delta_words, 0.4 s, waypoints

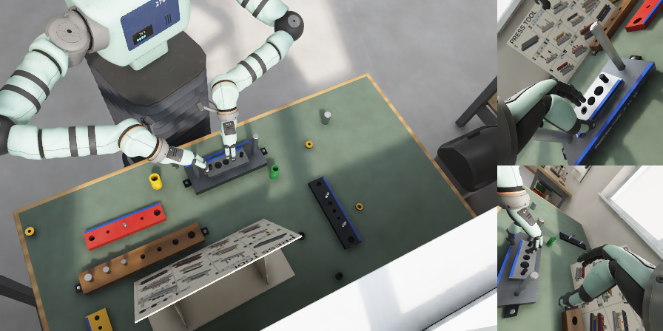R -115 1030 506, 17 99 3, 97 -16 -18, 69, tips 12 -2 104, 20 80 106, 6 81 105. L -15 1162 635, 1 100 -4, -25 4 97, 37, tips 13 -15 104, 20 -63 105, 6 -66 108. Base. Camera 1229, 4 89 45, 100 -4 0

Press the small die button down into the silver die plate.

R left 1 away 1 open 1i500500500m500501500 L left 1 up 5 away 1 tipaway 0 close 1t500500500i501499501m500503497 B500500500
